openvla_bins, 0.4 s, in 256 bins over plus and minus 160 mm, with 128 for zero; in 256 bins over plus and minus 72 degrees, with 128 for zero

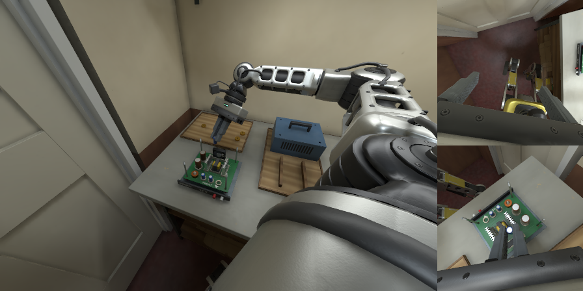R -8 -30 497, -43 87 25, -68 -49 55, 11. L -305 85 30, 0 75 67, 74 -45 50, 110. Base. Head -42 42. Camera 450, 0 -75 -67

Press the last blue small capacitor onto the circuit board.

134 171 80 128 92 96 0 128 128 128 128 128 128 255 128 128 128 128 128
